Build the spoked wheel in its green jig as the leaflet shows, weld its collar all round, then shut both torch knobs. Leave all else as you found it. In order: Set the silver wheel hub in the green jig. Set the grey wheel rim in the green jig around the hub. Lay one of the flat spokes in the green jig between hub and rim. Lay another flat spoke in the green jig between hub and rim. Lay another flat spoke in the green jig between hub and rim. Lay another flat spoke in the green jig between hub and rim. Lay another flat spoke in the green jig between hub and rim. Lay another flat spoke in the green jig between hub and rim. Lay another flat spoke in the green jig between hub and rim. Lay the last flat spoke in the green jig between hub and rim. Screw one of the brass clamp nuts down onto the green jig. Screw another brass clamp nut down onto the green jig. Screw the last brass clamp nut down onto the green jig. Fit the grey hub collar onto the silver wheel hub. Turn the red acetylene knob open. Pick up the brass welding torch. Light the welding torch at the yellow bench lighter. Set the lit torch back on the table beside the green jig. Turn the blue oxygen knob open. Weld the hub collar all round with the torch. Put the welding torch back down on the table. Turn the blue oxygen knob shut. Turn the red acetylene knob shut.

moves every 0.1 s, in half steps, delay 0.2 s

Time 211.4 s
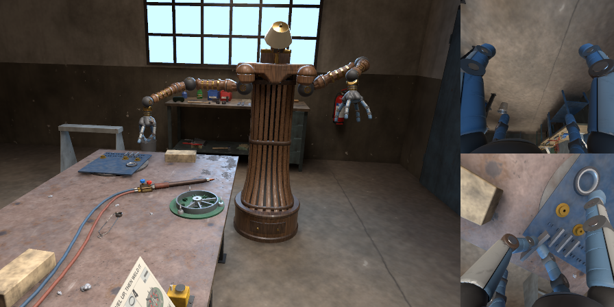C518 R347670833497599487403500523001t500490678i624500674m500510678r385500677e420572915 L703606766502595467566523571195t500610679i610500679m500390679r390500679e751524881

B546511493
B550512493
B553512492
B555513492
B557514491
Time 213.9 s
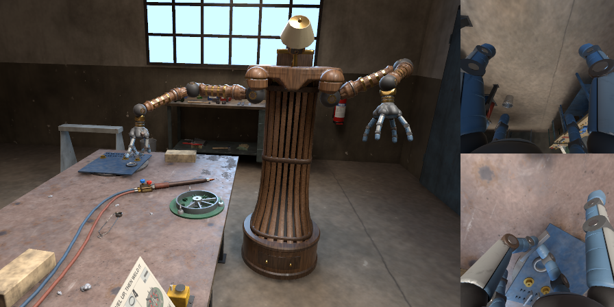C518 R354670750495599487406500534001t500490678i624500674m500510678r385500677e436573822 L700606643499595468574523564195t500610679i610500679m500390679r390500679e761524750

hold
hold
hold
hold
hold
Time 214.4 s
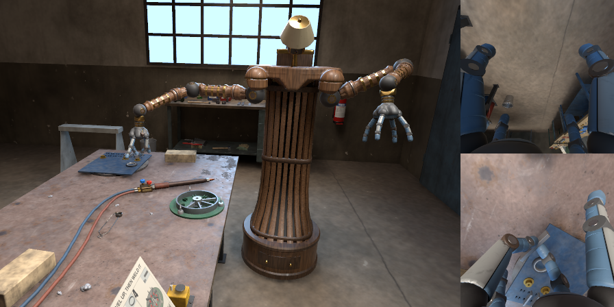C518 R354670750495599487406500534001t500490678i624500674m500510678r385500677e436573822 L700606642499595468574523564195t500610679i610500679m500390679r390500679e761524750

R516498485500490500500
R534500464500478500500
R554502444500466500500
R568504427500456500500e496500480
R574504418500450500500e492502469
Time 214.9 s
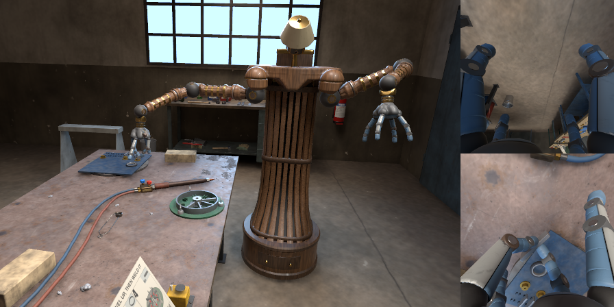C518 R361671742497599487402500519001t500490678i624500674m500510678r385500677e436573821 L700606643499595468574523564195t500610679i610500679m500390679r390500679e761524750

R574504418500448500500e492504464
R575506419498450499500e490508462
R575506419498450499500e490506454
R576504418498450499500
R575504417500450500500
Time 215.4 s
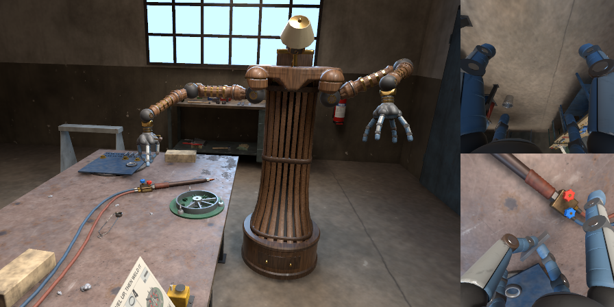C518 R378673721503599487403500476001t500490678i624500674m500510678r385500677e434573814 L700606643499595468574523564195t500610679i610500679m500390679r390500679e761524750

R574506418500450500500e493510438
R574504418498450499500e494508434
R575504419498450499500e497512434
R576504418500450500500m500464471e499514428
R576504418500450500500e501510419
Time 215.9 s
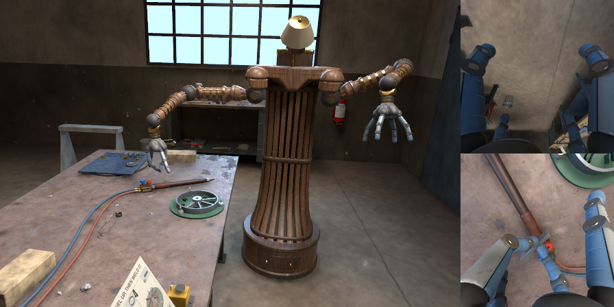C518 R401675695510599490429500429001t500490678i624500674m500510678r385500677e432576795 L700606643499595468574523564195t500610679i610500679m500390679r390500679e761523750

R575506417500450500500e506514420
R574504418500450500500e510514416
R575506419498450499500e512512413
R575504417498450499500
R576506418500452500500
